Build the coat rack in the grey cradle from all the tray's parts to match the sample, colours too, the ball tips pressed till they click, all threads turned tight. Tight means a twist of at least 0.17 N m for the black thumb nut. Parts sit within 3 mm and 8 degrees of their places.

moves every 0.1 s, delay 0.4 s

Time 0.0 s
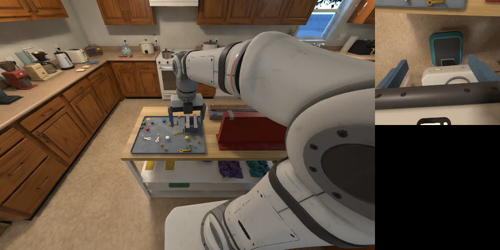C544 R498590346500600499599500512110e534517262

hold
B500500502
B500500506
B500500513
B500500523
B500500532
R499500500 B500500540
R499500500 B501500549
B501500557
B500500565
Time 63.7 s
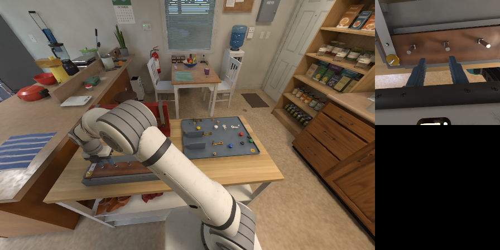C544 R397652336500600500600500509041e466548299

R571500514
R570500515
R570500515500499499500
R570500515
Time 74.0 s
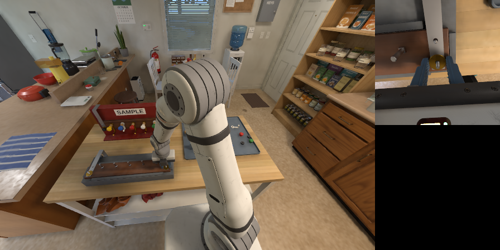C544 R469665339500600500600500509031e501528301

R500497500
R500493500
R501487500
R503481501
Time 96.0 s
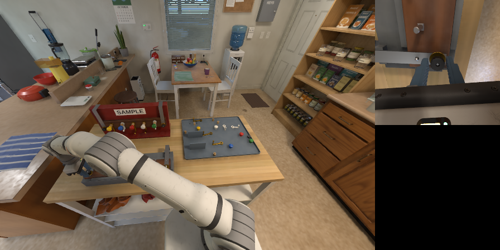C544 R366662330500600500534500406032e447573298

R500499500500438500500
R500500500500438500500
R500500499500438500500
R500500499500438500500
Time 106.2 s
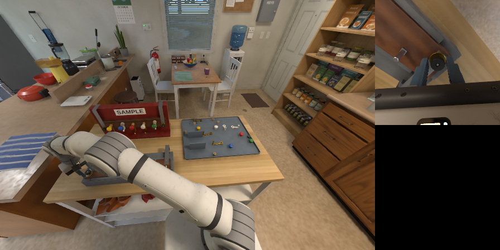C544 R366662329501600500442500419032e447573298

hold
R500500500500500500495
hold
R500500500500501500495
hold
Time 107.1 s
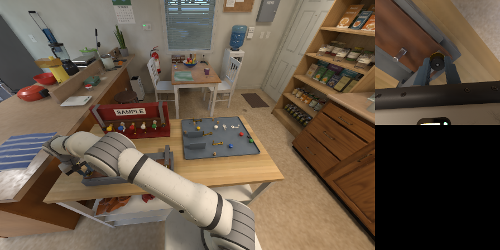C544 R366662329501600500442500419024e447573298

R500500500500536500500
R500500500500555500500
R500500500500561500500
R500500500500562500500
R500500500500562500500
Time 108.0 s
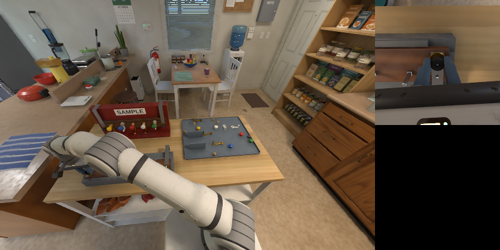C544 R366662329500600500402500482024e447573298

R500500500500562500500
R500500500500562500500
R500500500500562500500
R500500500500563500500
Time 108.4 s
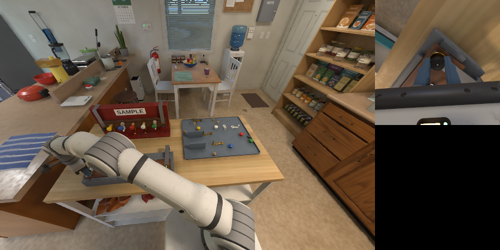C544 R365662329500600500432500573024e447573298

R500500500500563500500
R500500500500562500500
R500500500500562500500
R500500499500562500500
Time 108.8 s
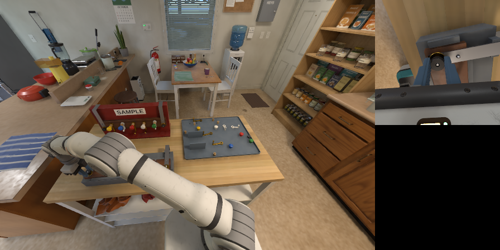C544 R365662330501600500502500600024e447573298

R500500499500562500500
R500500499500562500500
R500500499500562500500
R500500499500562500500
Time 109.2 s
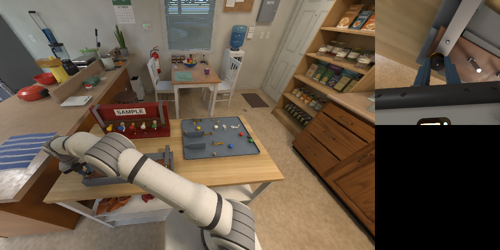C544 R365662330501600500585499552024e447573298

R500500499500562500500
R500500499500562500500
R500500499500562500500
R500500499500562500500
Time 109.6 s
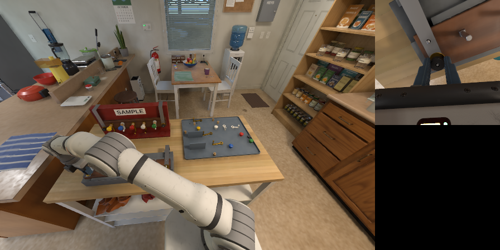C544 R366662330501600500594499467024e447573298

R500500499500549500500
R500500500500526500500
hold
hold
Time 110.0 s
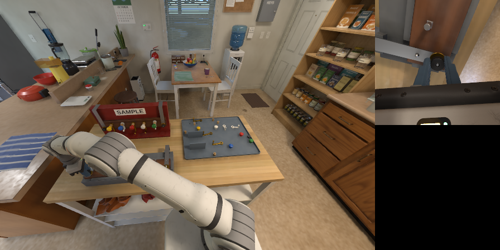C544 R366663330501600500534500406024e447573298

hold
R500500500500500500510
R500500500500500500508
hold
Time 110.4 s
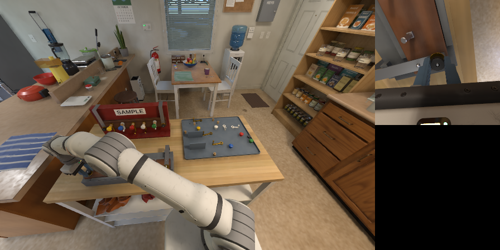C544 R366663330501600500490500401024e447573298

hold
R500500500500487500500
R500500500500463500500
R500500500500445500500
R500499500500439500500
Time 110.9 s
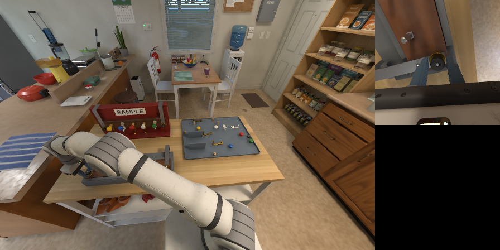C544 R366663330501600500490500401032e447573298

R500499500500439500500
R500499500500438500500
R500500500500438500500
R500500500500438500500
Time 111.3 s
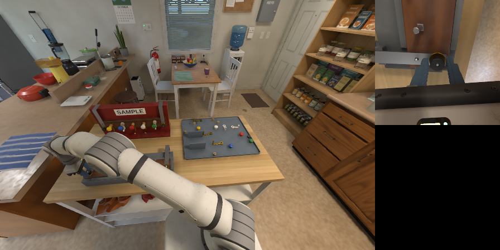C544 R366663330501600500533500406032e447573298

R500500500500438500500
R500500500500438500500
R500499500500438500500
R500499500500439500500
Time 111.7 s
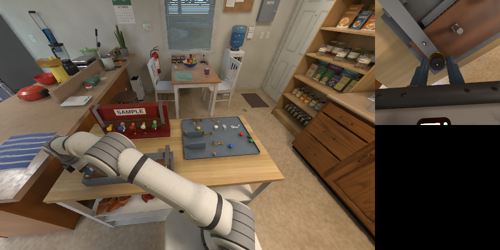C544 R366662330501600500594499466032e447573298

R500500499500439500500
R500500499500438500500
R500500499500438500500
R500499500500438500500
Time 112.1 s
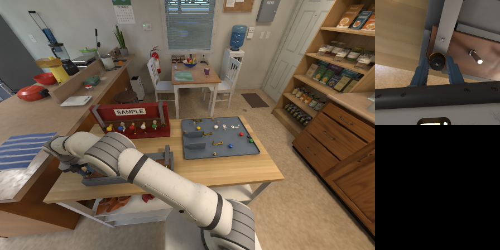C544 R366663330500600500586500551032e447573298

R500500500501438500500
R500500500501438500500
R500500500500438500500
R500499500500438500500
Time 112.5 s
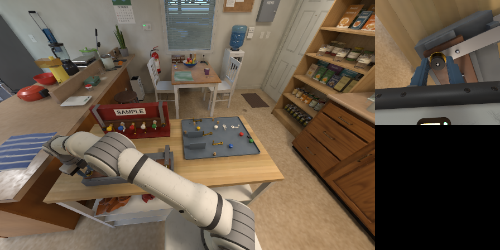C544 R366662329500600500516500599032e447573298

R501500500500439500500
R501500500501439500500
R500500500500451500500
R500500500500474500500
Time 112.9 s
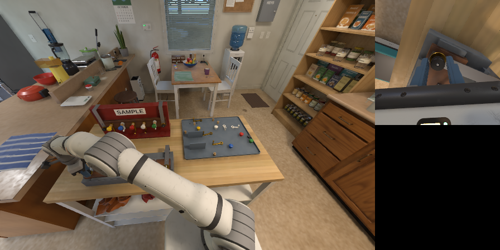C544 R365662329500600500434500575032e447573298

R500500500
hold
hold
R500500500500500500493
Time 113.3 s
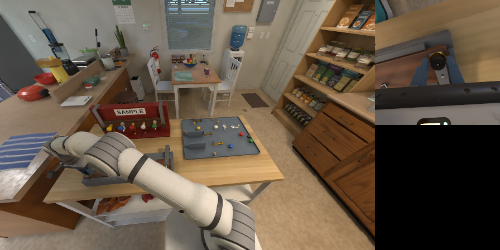C544 R366662329500600500400500503032e447573298

hold
hold
hold
R500499500500500500493
hold
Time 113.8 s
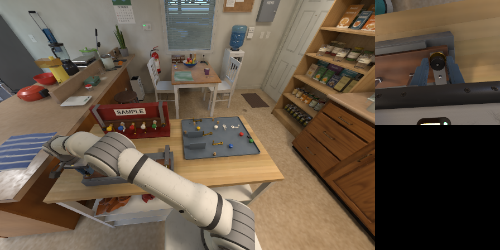C544 R366663329500600500400500496032e447573298

R500499500500500500493
hold
hold
hold
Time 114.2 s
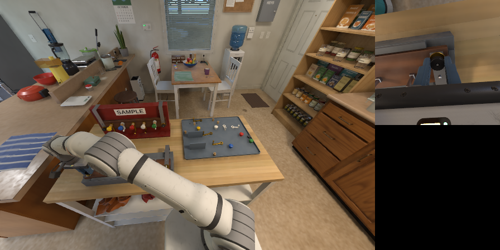C544 R366663329500600500400500496024e447573298

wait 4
R500499500500524500500
R500499500500547500500
R500499500500558500500
R500499499500558500500
R500499499500559500500
R500499499500559500500
R500499500500559500500
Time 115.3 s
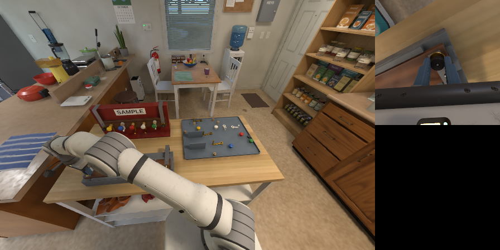C544 R366663329500600500407500537024e447573298

R500499500500559500500
R500499500500559500500
R500499500500559500500
R500499500500559500500
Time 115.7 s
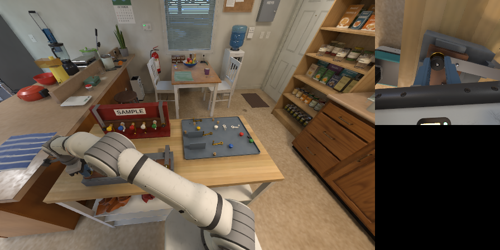C544 R366663329501600500465500594024e447573298

R500499500500559500500
R500499500500559500500
R500499500500556501504
R500499500500536501504
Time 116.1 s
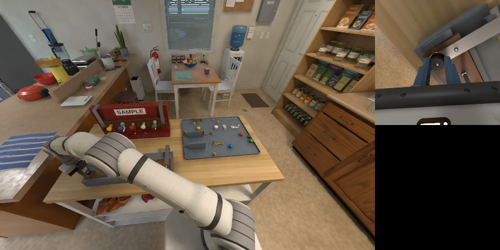C544 R366663329501600500537500593024e447573298

R500499499500515500500
hold
hold
hold
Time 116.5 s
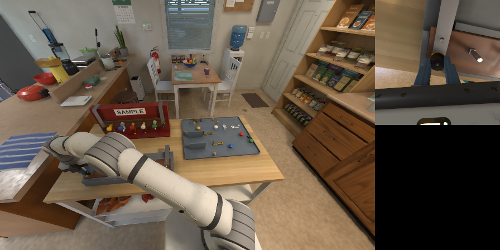C544 R365663330500600500596500530023e447573298

hold
R500499499500501500517
hold
hold
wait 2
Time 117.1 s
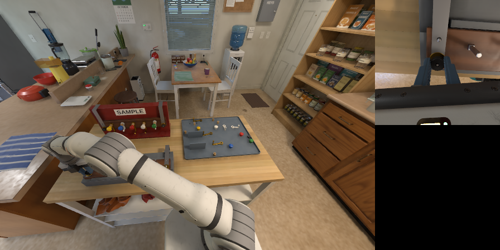C544 R366663330501600500597499525023e447573298

hold
R500498500
R500493500
R501485501
R503477501500501500500
R511476505500503500500
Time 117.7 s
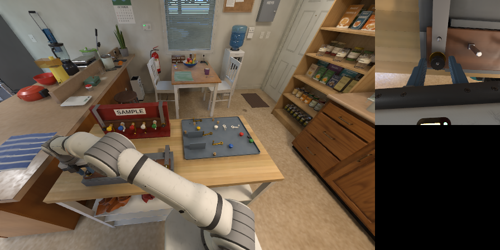C544 R365662329501600500597499524040e447573298

R523481511500505500500
R537488520500509500500
R551494527500512500500
R560498530500514500500
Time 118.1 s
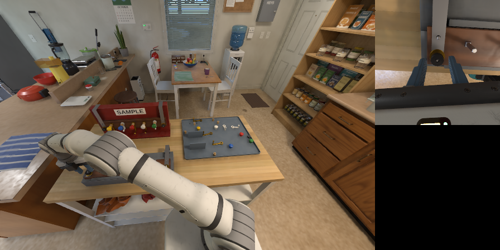C544 R366658330501600500597499524040e448570298

R564500531500515500500
R564500531500516500500
R563500532500516500500
R563499532500515499500
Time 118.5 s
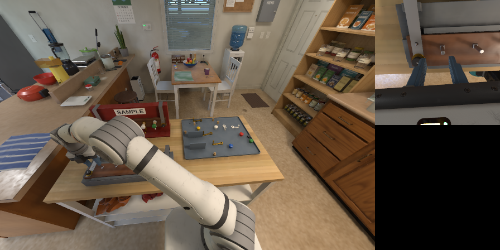C544 R380651337500600500599500512040e458558300

R564499532500515499500
R564500532500515499500
R564500532500515500500
R563500532500515500500
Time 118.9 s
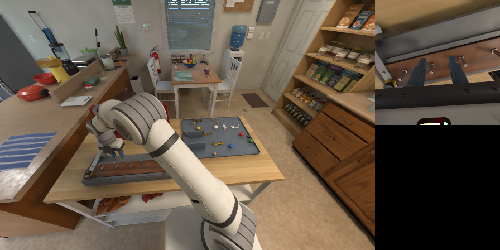C544 R403652348500600500600500492040e473546305

R563499532500515499500
R563499532500515499500
R563500531500515499500
R564500532500515500500
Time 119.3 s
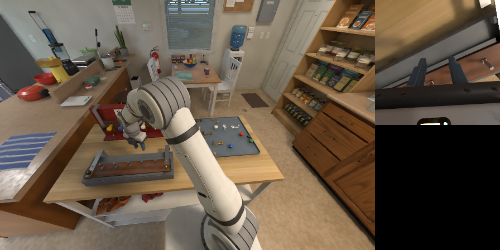C544 R433652363500600500595500468040e487539310

R564500532500515500500
R563500532500515499500
R563500532500515499500
R563500532501516499500
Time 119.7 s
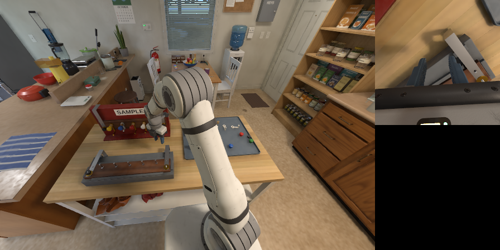C544 R459652376500600499586500449040e499535315

R564500532501516499500
R563502532500515499500
R563506532500515500500
R563514532500515500500
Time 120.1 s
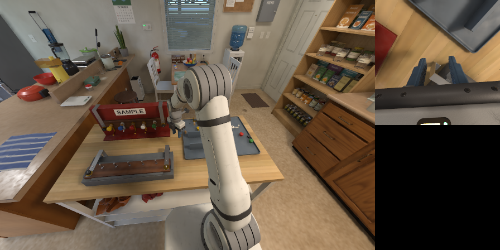C544 R485652389500600499573500431040e511535321

R563521531500515499500
R559526530500514499500
R555527528501513499500
R545522523501511500500
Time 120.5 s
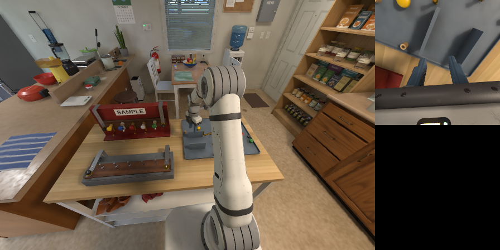C544 R511653402500600499555500417040e522539328

R531515516501507500500
R516508509500504499500
R506504503
hold
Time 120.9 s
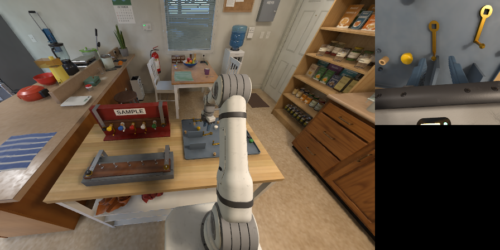C544 R536662414500600499537499407040e534549340

hold
hold
R499504500
R500510500
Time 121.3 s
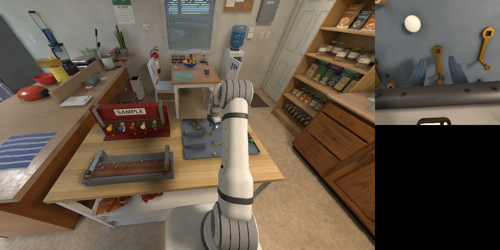C544 R545667419500600499530499405040e538554344

R500519500
R500525500
R500527500
R500524500
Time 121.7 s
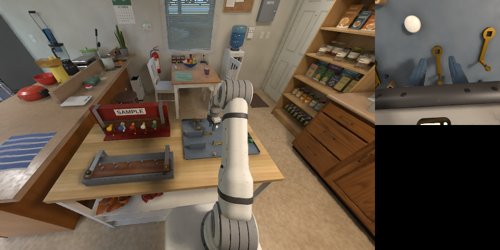C544 R545668419500600499530499405040e538554344

R500516500
R500509500
R500503500
hold
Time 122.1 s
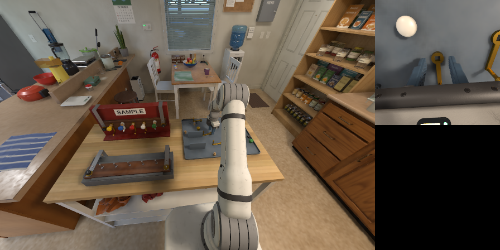C544 R545677419500600499530499405040e538559348

hold
R500500500500500500494
hold
hold
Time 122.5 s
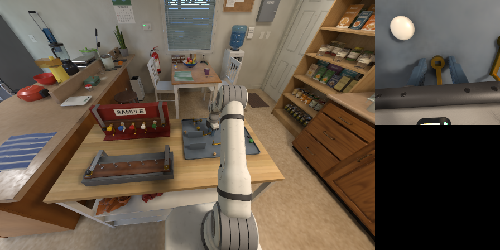C544 R545681419500600499530499405040e538561350

R500499500500500500494
hold
R500499500500500500494
hold
R500500499500500500494
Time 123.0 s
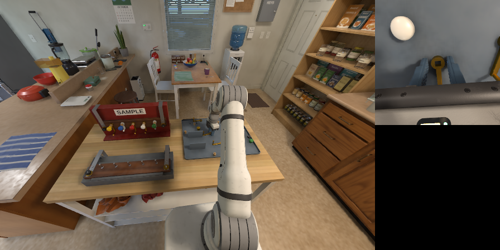C544 R545682419500600499530499405034e538562350

hold
R500500500500500500494
R500497500
R500492500
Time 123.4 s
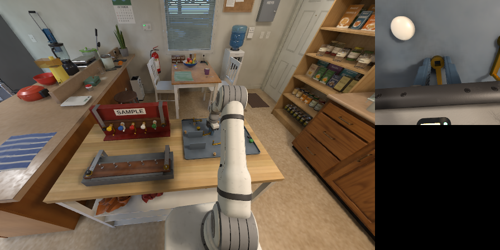C544 R545681419500600499530499405024e538562350

R500481500
R500469500
R500458499
R499451499
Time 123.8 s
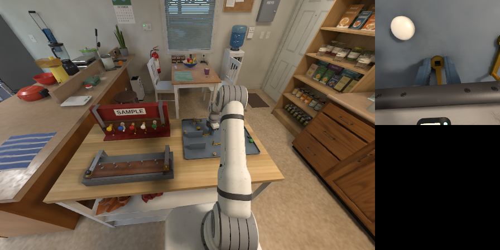C544 R545681419500600499530499405024e538561350

R493452496500498501500
R483459492500496501500
R468471484500493500500
R453483477500489500500
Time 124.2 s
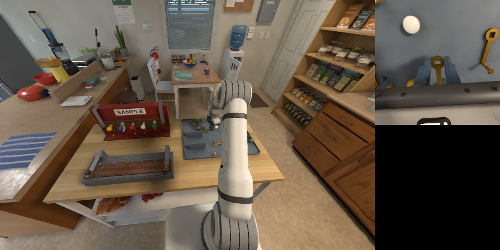C544 R545667419500600499530499405024e538555345

R442492472500486500500
R438497469500485500500
R436499468500485500500
R436500468499485500500
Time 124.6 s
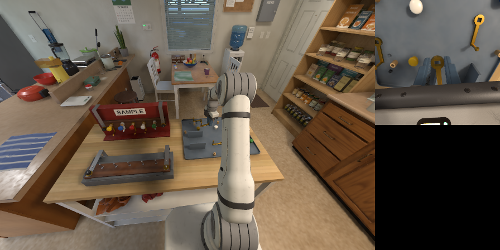C544 R536652414500600500537500407024e534546337

R436500468499485501500
R436500469499485501500
R436500468500485501500
R435499469500485500500
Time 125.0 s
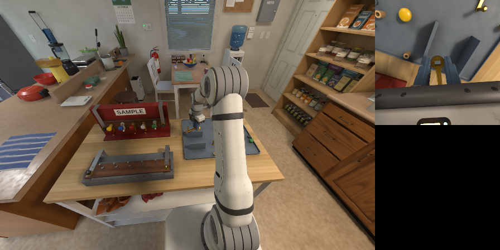C544 R510651402501600500556500417024e523538328

R435499468500485500500
R436500469500485500500
R436500469499485501500
R436500469499485501500
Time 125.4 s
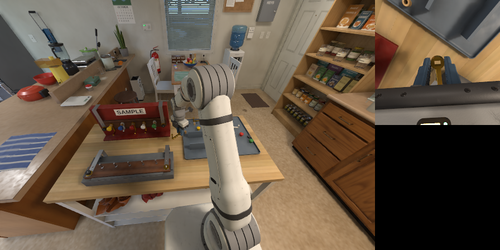C544 R484651389501600500573500431024e511536321

R436500468500485501500
R436500468500485500500
R436499469500485500500
R436500469499485501500
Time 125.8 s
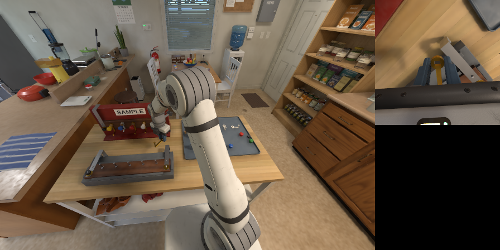C544 R460651377501600500584499446024e500536316

R436500469499485501500
R436500469500485500500
R435500469500485500500
R435500468500485501500
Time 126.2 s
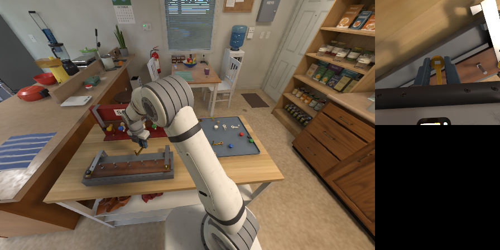C544 R434651364502600500594499466024e487539311

R438500470500486501500
R443501472500486501500
R454502477500489500500
R469501484500493500500
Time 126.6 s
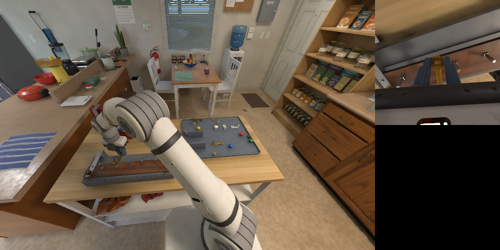C544 R404651350502600500599498490024e473546306

R483500492500496501500
hold
R499500500
hold
